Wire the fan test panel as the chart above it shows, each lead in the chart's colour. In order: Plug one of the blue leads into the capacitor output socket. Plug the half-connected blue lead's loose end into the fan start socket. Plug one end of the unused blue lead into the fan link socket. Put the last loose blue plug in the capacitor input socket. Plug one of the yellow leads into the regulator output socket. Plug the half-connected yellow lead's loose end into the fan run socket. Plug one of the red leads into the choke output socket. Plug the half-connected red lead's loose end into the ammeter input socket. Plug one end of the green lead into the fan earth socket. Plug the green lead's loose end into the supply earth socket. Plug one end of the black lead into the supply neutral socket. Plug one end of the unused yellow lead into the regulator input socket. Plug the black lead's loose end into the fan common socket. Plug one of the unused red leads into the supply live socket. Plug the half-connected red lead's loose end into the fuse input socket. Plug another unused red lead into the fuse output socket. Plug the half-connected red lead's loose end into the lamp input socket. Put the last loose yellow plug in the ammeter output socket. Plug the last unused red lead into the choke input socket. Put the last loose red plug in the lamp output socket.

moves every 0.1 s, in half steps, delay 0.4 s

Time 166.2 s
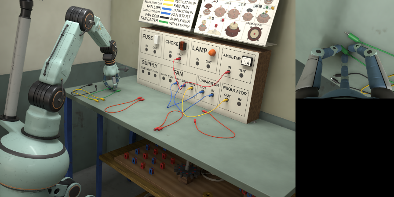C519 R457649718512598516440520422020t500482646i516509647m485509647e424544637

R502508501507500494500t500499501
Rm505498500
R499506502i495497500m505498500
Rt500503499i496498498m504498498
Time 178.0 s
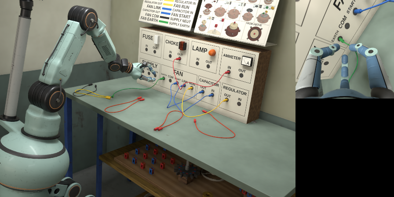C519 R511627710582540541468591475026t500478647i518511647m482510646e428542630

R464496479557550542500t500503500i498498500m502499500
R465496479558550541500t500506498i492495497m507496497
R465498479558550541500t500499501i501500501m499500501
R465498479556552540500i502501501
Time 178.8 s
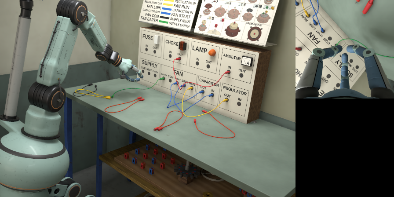C519 R493626700575559530444532577014t500484646i512507645m487508645e419534619

R468498483549558536500
R468500483547560535500
R468500483547562535500
R466500482545564536500
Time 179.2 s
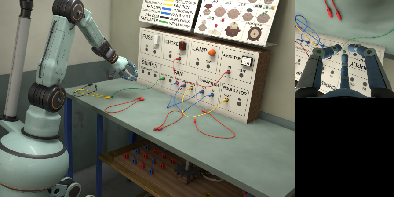C519 R486625696569568526481483597020t500482647i515509647m484509646e416532613

R466498482544566538500
R466500484542566537500
R466500484540568537500
R466500484536570537500
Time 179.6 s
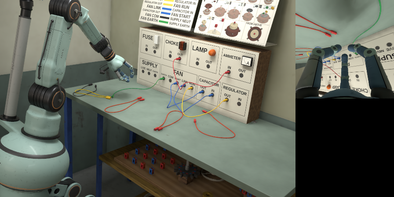C519 R478625692561576523531450581020t500482647i515509647m484509647e414531609

R466500484534570536500
R465502486533570538500
R463502485531572539500
R460502486528572540500
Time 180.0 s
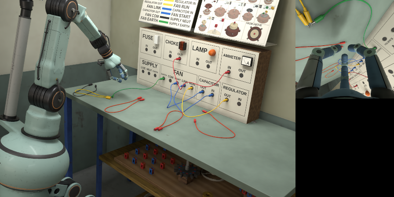C519 R471625688549584521577446535020t500482647i515509647m484509647e412530604

R457504489525572541500
R458508496521572541500
R462510506516574541500
R481516526514574542500
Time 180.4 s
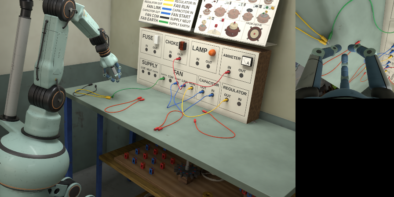C519 R462626685536591520592469477020t500482647i515509647m484509647e410529600

R501522540510576540500
R521526545507572536500
R529526542504566533500
R525526532502546523500
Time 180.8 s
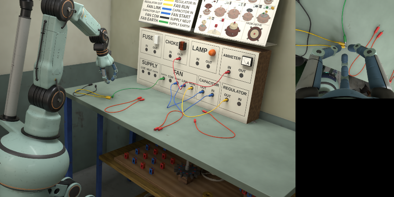C519 R453627684519596520570501428020t500482647i515509647m484509647e410529599

R516526518500526513500
R507514508499510506500
hold
R500500500
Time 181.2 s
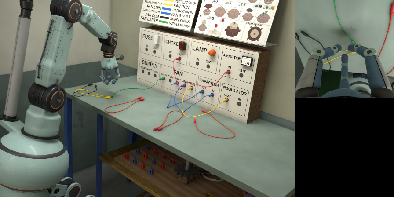C519 R455632693503598520519519404020t500482647i515509647m484509647e416532612

R500500500501500498500
hold
hold
R503504499499488497500
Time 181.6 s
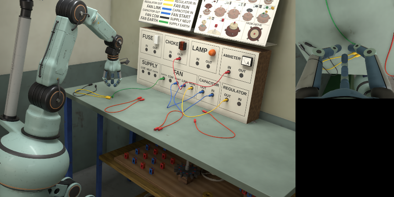C519 R457636695498598519506519402020t500482647i515509647m484509647e419534616

R505508498496472494500
R505508498493452490500
R505506498494434489500
R504504500494426489500
